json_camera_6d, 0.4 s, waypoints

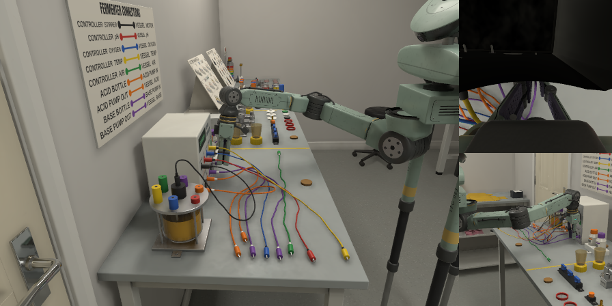R -24 27 1194, -11 96 25, 7 -24 97, 13. Base. Camera 528, -4 -93 -37
{"arm": {"position": [-0.024, 0.027, 1.194], "rotation": [-0.992, -0.125, 0.036, 0.065, -0.244, 0.968], "gripper": 0.013}, "base": [0.000, 0.000, 0.000]}

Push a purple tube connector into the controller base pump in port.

{"arm": {"position": [-0.036, 0.028, 1.195], "rotation": [-0.991, -0.129, 0.035, 0.066, -0.244, 0.968], "gripper": 0.000}, "base": [0.000, 0.000, 0.000]}
